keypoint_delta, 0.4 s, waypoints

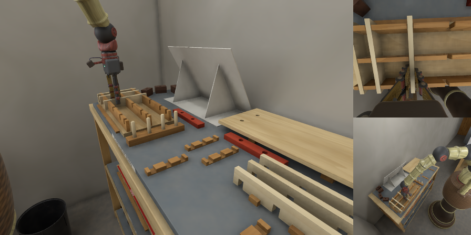R -278 249 829, 1 100 0, 52 0 -85, 11. Base. Camera 321, -1 38 92, 100 3 0

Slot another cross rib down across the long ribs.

R500504500506500492495500511
